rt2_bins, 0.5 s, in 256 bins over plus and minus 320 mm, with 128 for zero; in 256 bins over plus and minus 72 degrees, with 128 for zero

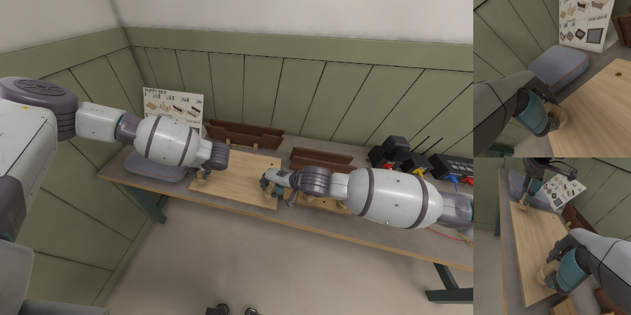R 517 -110 905, 6 5 -100, 76 64 8, 26, tips 21 35 152, 34 81 154, 9 81 154. L 575 225 900, 3 7 -100, -33 -94 -7, 26, tips 21 -35 153, 34 -82 155, 8 -81 154. Base. Head 5 47. Camera 132 7 1529, 67 6 -74, 9 -100 0

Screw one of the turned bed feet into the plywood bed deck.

0 128 128 126 128 128 128 232 128 128 128 128 128 128 128 128 128 128 128 126 128 129 128 231 128 128 128 128 129 128 128 128 128 128 128 128 128 128
